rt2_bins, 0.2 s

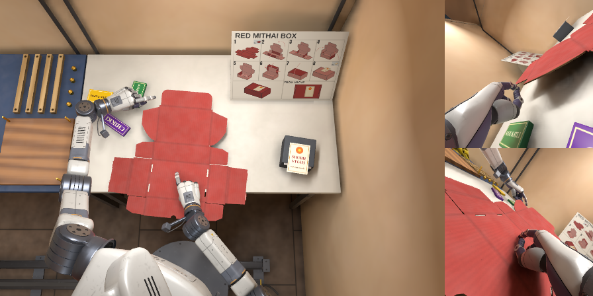R 381 125 786, 29 24 -93, 71 60 37, 0, tips 32 78 94, 28 110 121, 5 40 64, -10 37 58, -22 38 54. L 620 436 831, 58 -28 -77, -50 62 -60, 0, tips 33 -78 95, 29 -110 121, 6 -40 64, -10 -38 59, -22 -38 55. Base. Camera 201 -120 2188, 27 12 -96, 43 -90 0

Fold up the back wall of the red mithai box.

0 128 128 128 128 128 128 255 128 128 128 128 128 128 128 128 128 128 128 128 128 128 128 138 110 118 124 124 125 255 128 128 128 128 128 128 128 128 128 128 128 128 128 128 128 128 128 128
